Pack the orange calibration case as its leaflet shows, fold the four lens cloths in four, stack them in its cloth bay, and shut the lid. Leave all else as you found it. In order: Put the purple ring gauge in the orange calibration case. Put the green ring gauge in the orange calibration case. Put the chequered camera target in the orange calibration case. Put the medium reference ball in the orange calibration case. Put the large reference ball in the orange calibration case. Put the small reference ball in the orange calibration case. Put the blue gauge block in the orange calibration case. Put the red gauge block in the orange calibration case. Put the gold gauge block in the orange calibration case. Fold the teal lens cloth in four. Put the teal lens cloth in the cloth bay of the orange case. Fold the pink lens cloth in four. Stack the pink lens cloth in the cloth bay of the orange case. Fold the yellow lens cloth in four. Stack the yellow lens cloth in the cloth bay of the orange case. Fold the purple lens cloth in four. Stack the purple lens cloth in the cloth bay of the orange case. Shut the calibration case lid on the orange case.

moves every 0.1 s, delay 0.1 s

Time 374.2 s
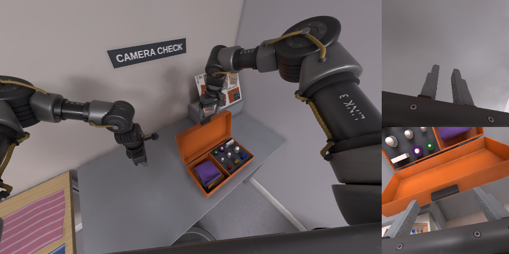C546 R522614382495600504414498449094e562525330 L442643326501600501536501407022e389545312 E495546

R493499514502492499500e483506501 L485500501
R496500507 L492500500
R499499502501499500503
hold
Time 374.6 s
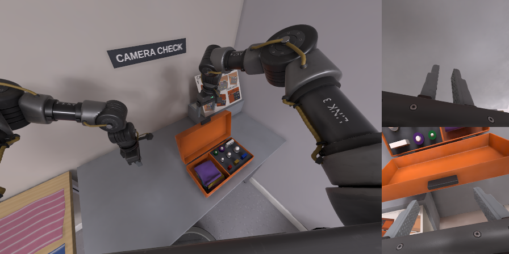C546 R520614386496600505418499443094e557527331 L438643326501600500534499406022e386545310 E495546

hold
R500500500
hold
hold
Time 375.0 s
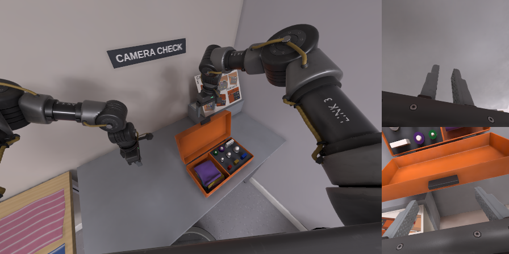C546 R520614386496600506418500443097e557527331 L437643326500600500534500406022e386545311 E495546

hold
hold
hold
R500504500
R500509502500499500497
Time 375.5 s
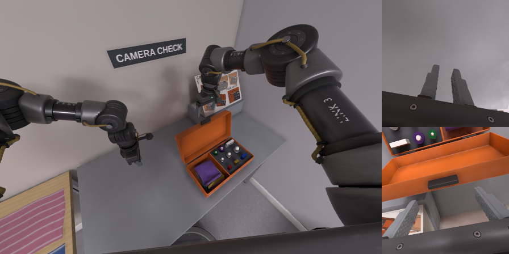C546 R520614386496600506418500443097e557527331 L438643326500600500534500406022e386545311 E495546

R499515502
R499519502e497519505
R500522501
R501522501500500500497
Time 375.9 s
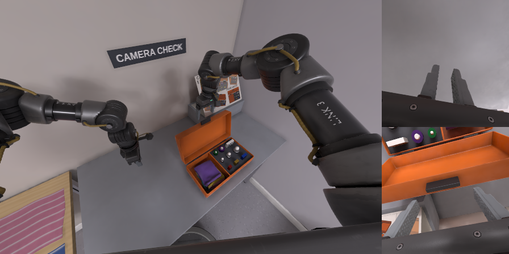C546 R520620387496600506418500442094e556531332 L438643326500600500534500406022e386545311 E495546

R502520499
R502518497
R502513496
R502509497 L500500500
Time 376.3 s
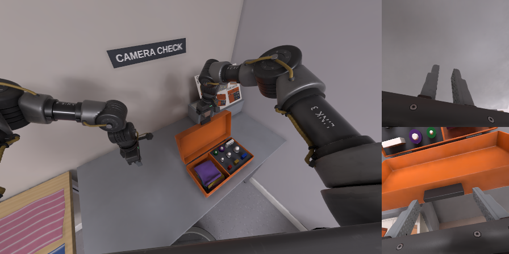C546 R520627386496600506418500442091e557537333 L438643326500600500534500406022e386545310 E495546

hold
hold
hold
R500500500500500500494
R500502499
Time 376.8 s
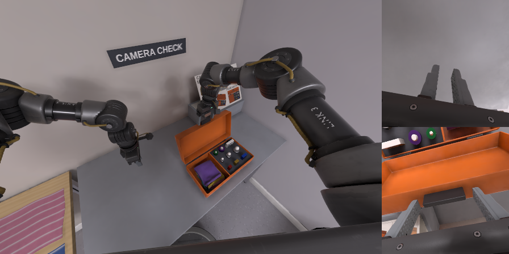C546 R521629386496600506418500442091e558538333 L438643327500600500534500406022e386545311 E495546

R500503499500500500491
R501503499500500500495
hold
hold
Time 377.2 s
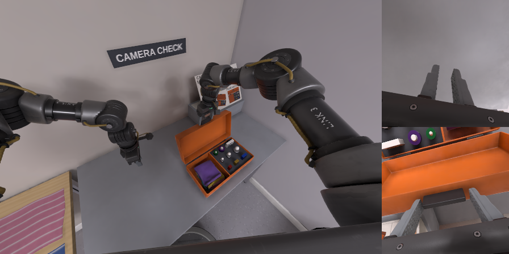C546 R521630385496600505418500442080e558539333 L438643327500600500534500406022e386545311 E495546

hold
R499499500500500500497
hold
R500500500500500500497
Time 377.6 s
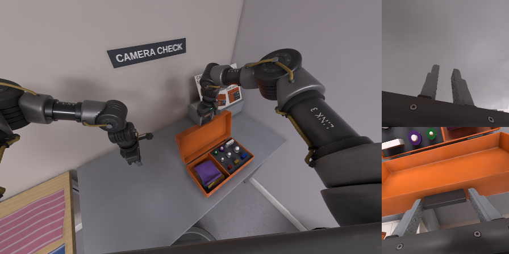C546 R521630385496600505418500442077e558539333 L438643327500600500534500406022e386545311 E495546

hold
R500500499500500500497
hold
R499500499500500500497
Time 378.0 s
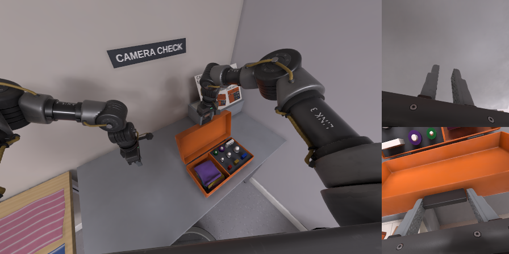C546 R521630386496600506418500442072e558539333 L438643326500600500534500406022e386545310 E495546

hold
R499499498500500500497
hold
hold
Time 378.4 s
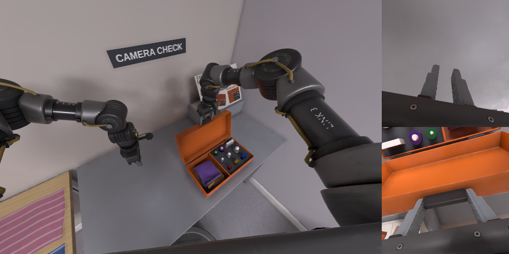C546 R521630385496600506418500442070e558539333 L438643326500600500534500406022e386545310 E495546

hold
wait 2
R501498495501500501500
R505497490
R508495486502500502500
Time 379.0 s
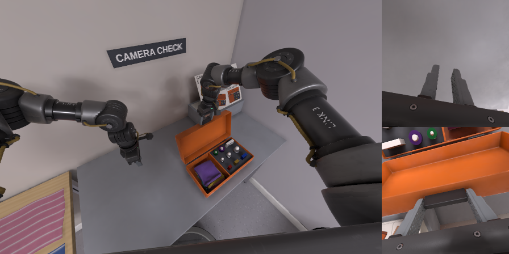C546 R522630385496600507418500442070e559538333 L438643326500600500534500406022e386545310 E495546

R510495483503500503500
R511495481504500503500
R512496479503500503500
R513497478503500503500
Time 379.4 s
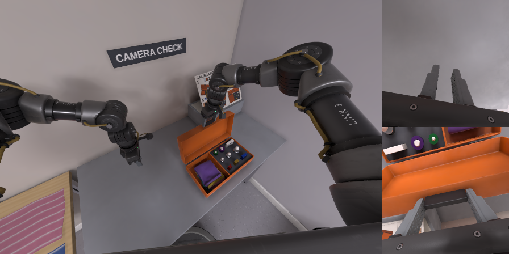C546 R526628378492599512418500443070e574534332 L437643326500600500534500406022e386545310 E495546

R513498478503500503500
R513499477504500503500
R513500477504500503500
R513501478503499503500
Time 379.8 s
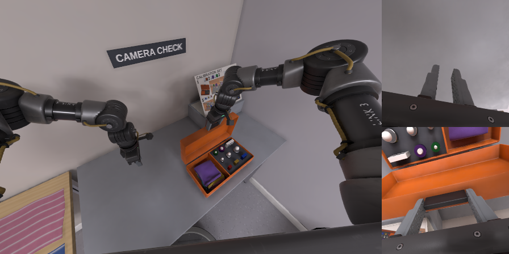C546 R531627371489598517418501443070e585533330 L437643326500600500534500406022e386545310 E495546

R512502479503499503500
R511503480503500503500
R510504482503500503500
R509504484502499502500
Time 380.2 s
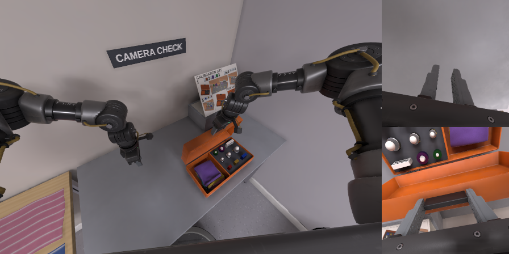C546 R536628364485596522418500443070e596533326 L437643326500600500534500406022e386545310 E495546

R507504486502499502500
R503503491
hold
hold
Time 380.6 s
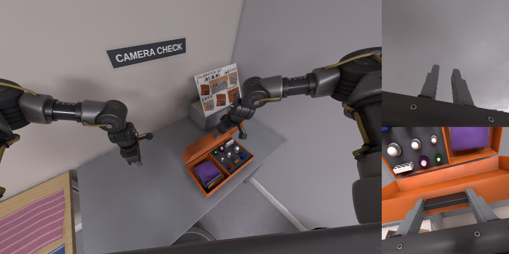C546 R539629360483595525418500443070e602535324 L437643327500600500534500406022e386545311 E495546

R498501499
hold
R500502497
R503504494500500501500
R507506490501500502500
R509507487502500502500e516504493
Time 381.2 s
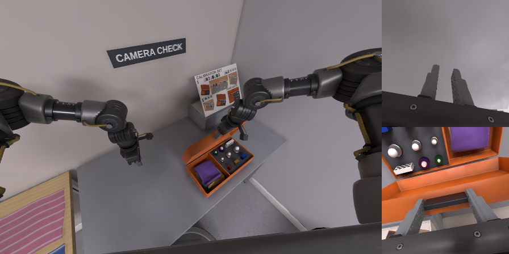C546 R540629358482595525418500443070e604535324 L438643327500600500534500406022e386545311 E495546

R511509485503500502500e517505492
R512510484503500503500
R512512483503500503500
R513513482504500503500
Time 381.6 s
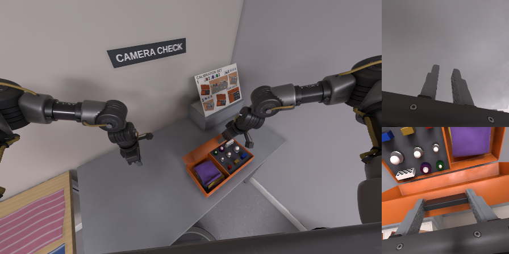C546 R545632353479593530418500443070e611537321 L438643327500600500534500406022e386545311 E495546

R513515481504500503500
R513516481504500503500
R513517483504500504500
R513518483504500504500
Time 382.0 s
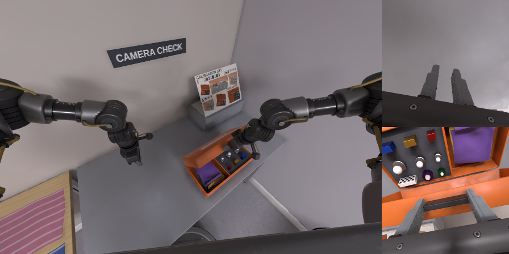C546 R549637345476590535418500443070e619543316 L437642327500600500534500406022e386545311 E495546

R512520484504500503500
R511520485504500503500
R510520487504500504500
R509520488504500504500
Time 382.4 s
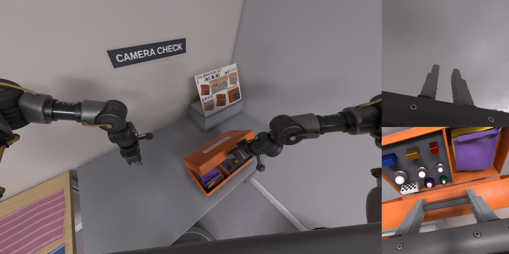C546 R554644339472587540418500442070e629552309 L438642327500600500534500406022e386545311 E495546

R508519489504500503500
R507518491503500503500e513518482
R506516492502500503500e512514484
R505513494502500502500e510514485
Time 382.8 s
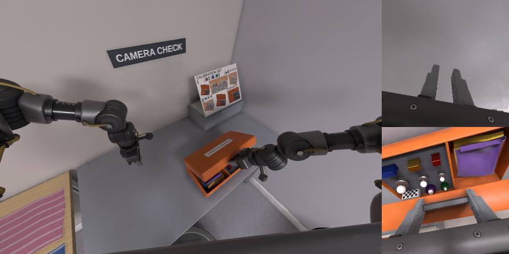C546 R557651335468583545418500442070e636561301 L437642327500600500534500406022e386545311 E495546

R504510496e507513488
R502505498501500501500e503507493
hold
R500500501
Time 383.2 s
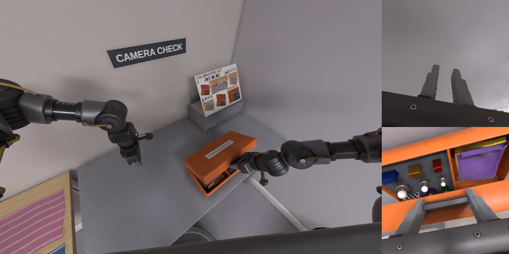C546 R558655333467582547418500442070e639566296 L438643327500600500535500406022e386545311 E495546

hold
R500501501
R502504500500500501500
R503507498501500502500
R504511497502500502500
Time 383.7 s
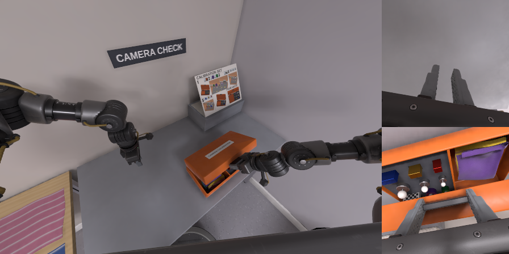C546 R559655333467582547418500442070e640566296 L438643327500600500534500406022e386545311 E495546

R505515496503500502500
R505518495503500503500
R505519495503500503500
R505519496503500503500
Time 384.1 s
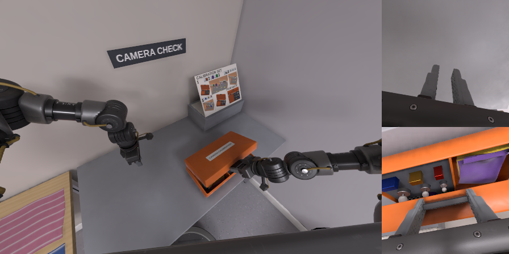C546 R560660331465579550418500442070e642572291 L438643327500600500534500406022e386545311 E495546

R505520497503500503500
R504519498503500503500
R503518498503500502500
R503516500503500502500
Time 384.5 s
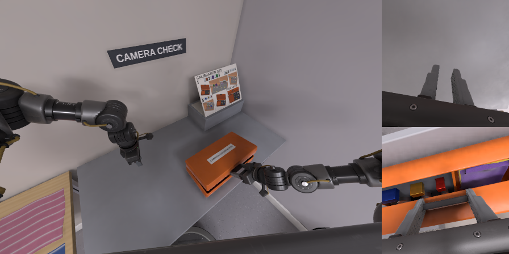C546 R562668329462575553418499442070e643579287 L438643327500600500534500406022e386545311 E495546

R502513500
R502508501501501501500
hold
hold
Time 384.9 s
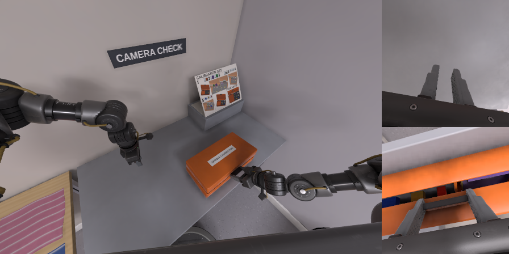C546 R562673328461573556418500442070e642583285 L438643327500600500535500406022e386545311 E495546

hold
hold
R501501503501500501500
R501503503
R501504503502501501500
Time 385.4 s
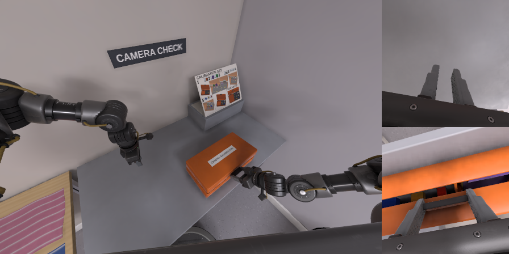C546 R563674328460573556418499442070e642584285 L438643327500600500534500406022e386545311 E495546

R501504503
R501505503
R501505503
R501505503501501501500e497503503
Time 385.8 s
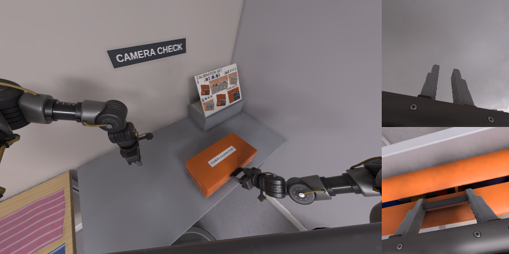C546 R563675327460572557418500443070e641585284 L438643327500600500534500406022e386545311 E495546

R501505503
R501505503
R501504503501501500500
R501504503
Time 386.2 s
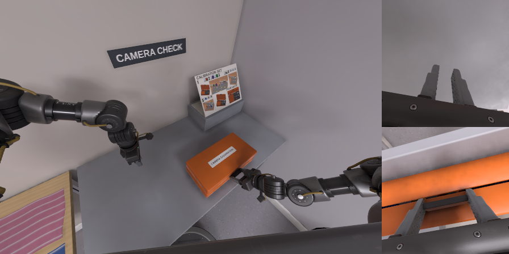C546 R563677327459571558418500443070e641587285 L438643327500600500534500406022e386545311 E495546

R501505504501501501500
R501505504501501501500
R500500500500500500500
hold
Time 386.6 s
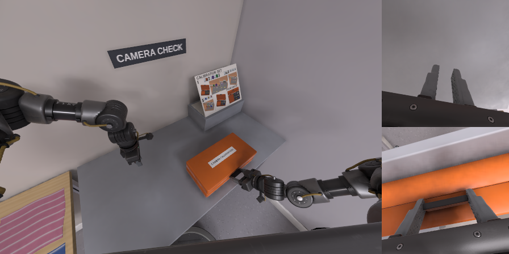C546 R563678328458569559418499443070e640588285 L438643327500600500534500406022e386545311 E495546

hold
R500500501
hold
hold
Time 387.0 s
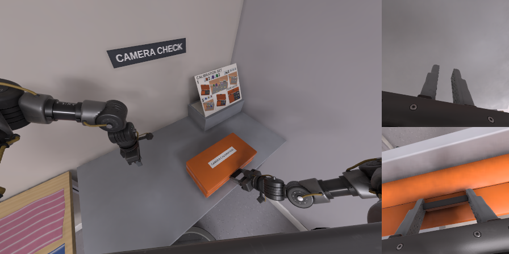C546 R563678327459570558418500442070e640588284 L438643327500600500534500406022e386545311 E495546

R500500501500500500512
hold
hold
hold
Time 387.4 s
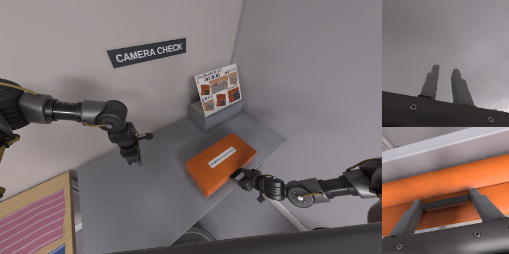C546 R563678327459570558418500443082e640588284 L438643326500600500534500406022e386545310 E495546

R499500500500500500512
hold
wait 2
R500499499
R503495496e505498492
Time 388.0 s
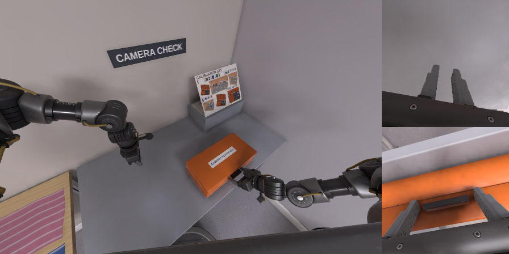C546 R563678327459570558418500443094e640588284 L438643327500600500534500406022e386545311 E495546

R506490491500500500503e510495485
R508482488499500499500e514488483
R507477488497500498500
R505474492494500496500
